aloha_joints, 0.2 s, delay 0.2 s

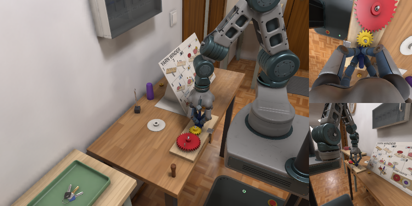R joints 79 -111 17 136 0 27 61, 323 -17 831, 0 0 -100, 88 -48 0, 14, tips 0 -15 157, 17 0 157, 0 19 157, -16 0 157. Torso joints 578. Base. Camera 56 713 1500, 45 -66 -60, -85 -52 -7
[1.372, -1.933, 0.290, 2.375, -0.002, 0.479, 1.057, 0.09, 0.000, -0.015, 0.157, 0.017, 0.000, 0.157, 0.000, 0.019, 0.157, -0.016, 0.000, 0.157, 0.578, 0.000, 0.000, 0.000]

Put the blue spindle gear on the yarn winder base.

[1.371, -1.930, 0.312, 2.379, -0.003, 0.450, 1.057, 0.00, 0.000, -0.007, 0.154, 0.006, 0.001, 0.151, 0.001, 0.007, 0.151, -0.005, 0.001, 0.151, 0.578, 0.000, 0.000, 0.000]
